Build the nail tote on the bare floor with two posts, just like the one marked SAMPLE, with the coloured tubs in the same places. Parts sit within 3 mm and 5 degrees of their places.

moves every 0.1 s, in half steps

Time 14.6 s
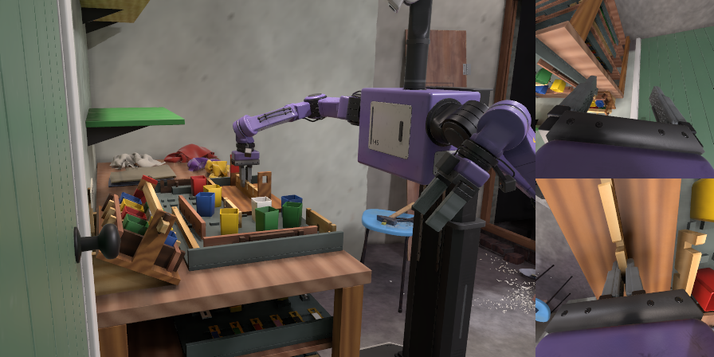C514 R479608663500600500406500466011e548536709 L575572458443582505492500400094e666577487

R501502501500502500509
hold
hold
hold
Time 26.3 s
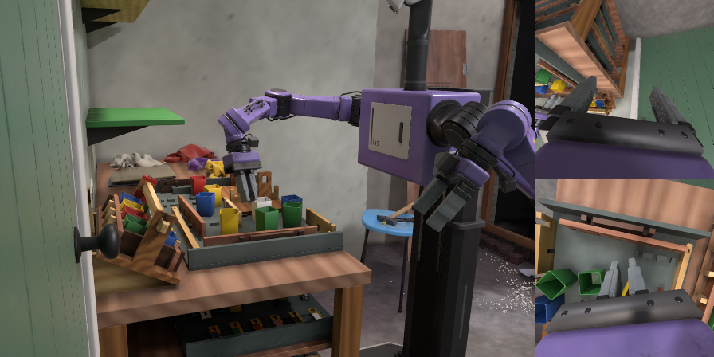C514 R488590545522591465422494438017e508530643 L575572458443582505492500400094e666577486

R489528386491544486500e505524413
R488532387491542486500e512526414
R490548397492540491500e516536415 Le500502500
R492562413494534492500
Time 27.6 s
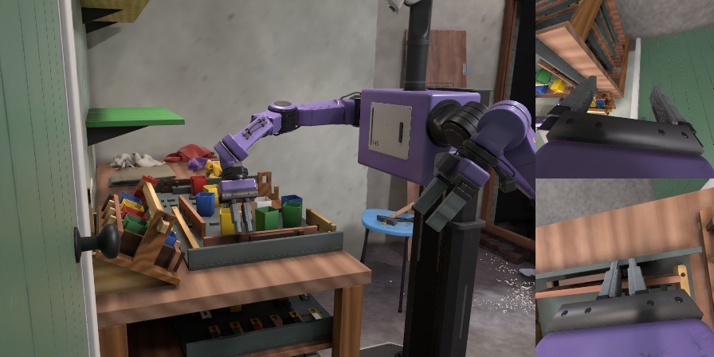C514 R485603520517587453406500466017e511539621 L575572458443582505492500400094e666577486

R500526503
R499534501
R499528501
R500518500500500500490
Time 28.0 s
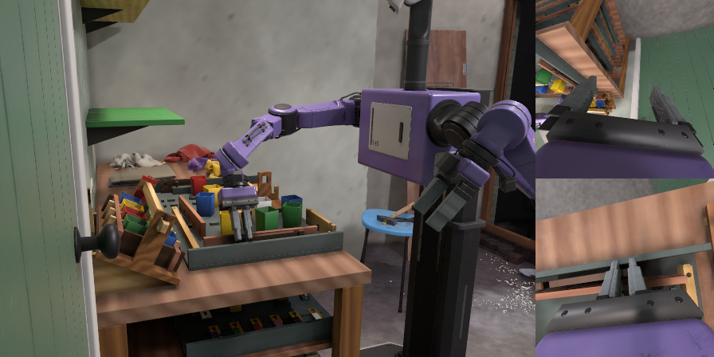C514 R485607521517586453406500466017e512541620 L575572458443582505492500400094e666577486

hold
hold
hold
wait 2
R500472500
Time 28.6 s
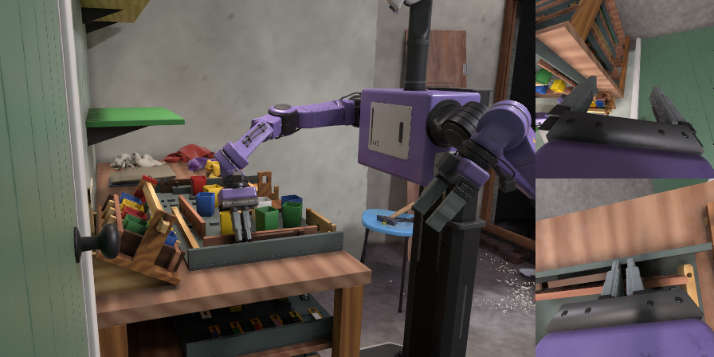C514 R485608520517586452406500466012e512541620 L575572458443582505492500400094e666577486

R500446500
R500422500e495464512
R500420506
R497418527
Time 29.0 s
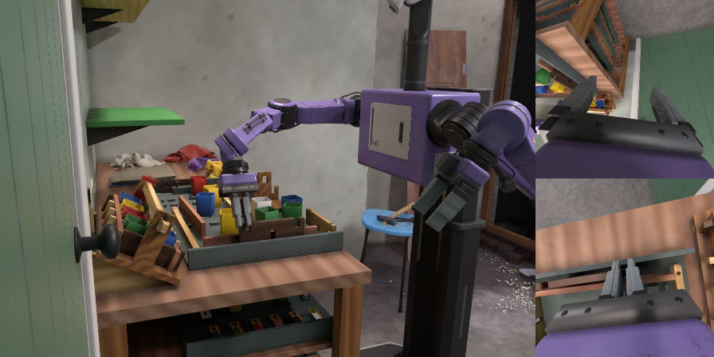C514 R485597521516586452406499466012e511536622 L575572458443582505492500400094e666577486

R495420557
R490432590e484460596
R491446610e487474608
R489460621
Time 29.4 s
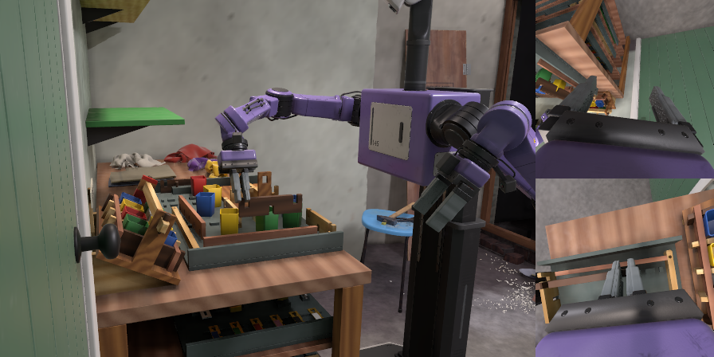C514 R484585531516586452406499466012e508528637 L575572458443582505492500400094e666577486

R489464621
R489466621e511484608
R489466621e516490602
R489466621e523492601
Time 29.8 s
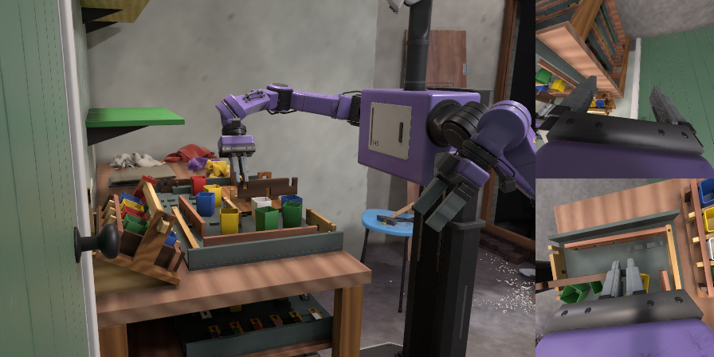C514 R482578555516586452406499466012e510525657 L575572458443582505492500400094e666577486

R487466623e528494598
R487466623e532496590
R489466621e536500586
R489468621e540500581
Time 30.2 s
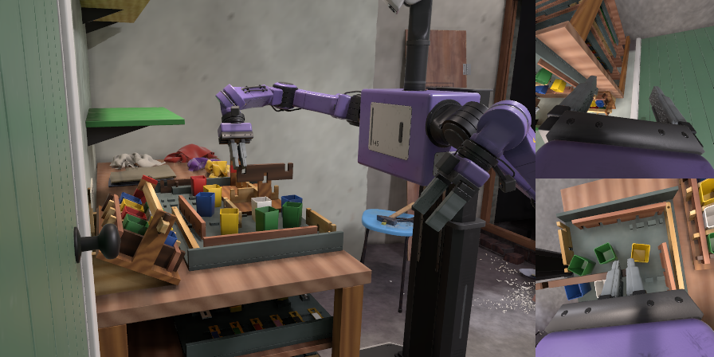C514 R480571577516586452406499466012e516524674 L575572458443582505492500400094e666577486

R489470621e543500575
R487480623e545508572
R487494623e545512564
R489524608e540520554
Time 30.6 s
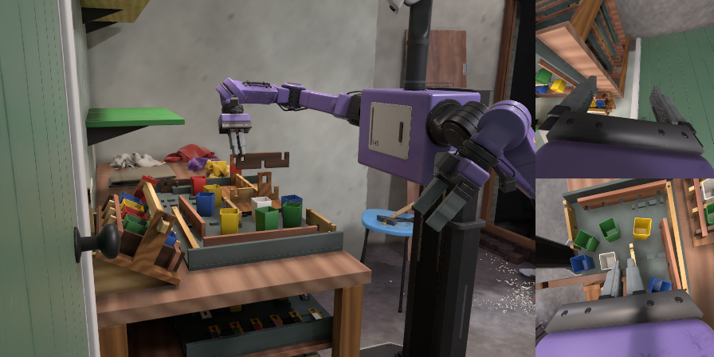C514 R478567596516586452406499466012e524526688 L575572458443582505492500400094e666577486

R491554588e534526543
R494586558e521528527
R495600536e511528515
R498576517e503518505
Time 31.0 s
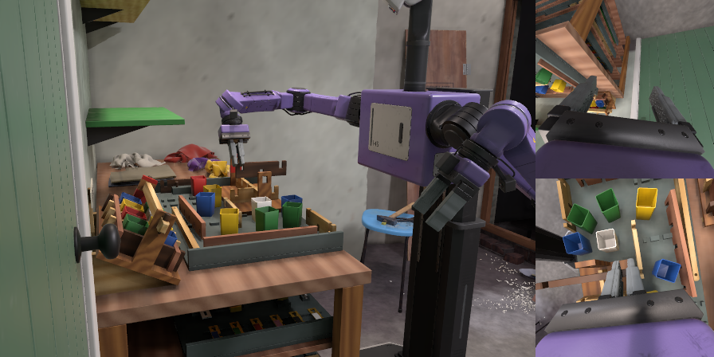C514 R477577610517586452406500466012e529530694 L575572458443582505492500400094e666578486

R499540507e502514504
Re500502500
hold
hold
